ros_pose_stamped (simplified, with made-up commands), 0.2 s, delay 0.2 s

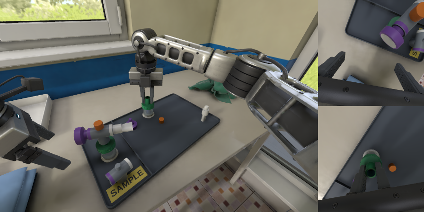R 545 -89 839, 1 1 -100, -28 -96 -1, 21. L 376 172 851, 19 -29 -94, -84 -54 0, 110. Base. Head -15 36. Camera 123 -22 1117, 78 -21 -59, -26 -97 0
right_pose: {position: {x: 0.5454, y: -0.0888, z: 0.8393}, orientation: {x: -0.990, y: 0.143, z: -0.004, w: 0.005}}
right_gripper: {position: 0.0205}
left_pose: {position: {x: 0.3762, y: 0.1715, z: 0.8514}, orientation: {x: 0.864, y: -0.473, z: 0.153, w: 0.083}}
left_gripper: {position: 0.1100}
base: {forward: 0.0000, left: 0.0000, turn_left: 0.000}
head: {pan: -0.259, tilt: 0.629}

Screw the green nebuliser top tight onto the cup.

right_pose: {position: {x: 0.5455, y: -0.0889, z: 0.8303}, orientation: {x: -0.843, y: 0.538, z: 0.002, w: 0.008}}
right_gripper: {position: 0.0003}
left_pose: {position: {x: 0.3770, y: 0.1714, z: 0.8512}, orientation: {x: 0.864, y: -0.473, z: 0.153, w: 0.083}}
base: {forward: -0.0002, left: 0.0000, turn_left: 0.000}
